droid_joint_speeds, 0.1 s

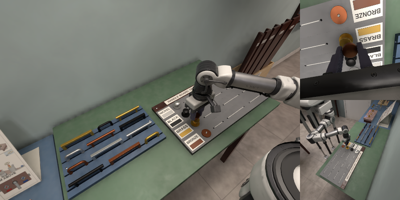R joints 90 87 -81 133 -86 98 -138, 561 -142 98, 1 0 -100, -1 100 0, 30. Torso joints 617. Base. Camera 310 203 613, 63 -32 -71, -53 -85 -8

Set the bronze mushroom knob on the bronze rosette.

[0.57, -0.20, -0.18, 0.43, -0.20, 0.03, -1.08, 1.00, 0.001, 0.000, 0.000, 0.00]
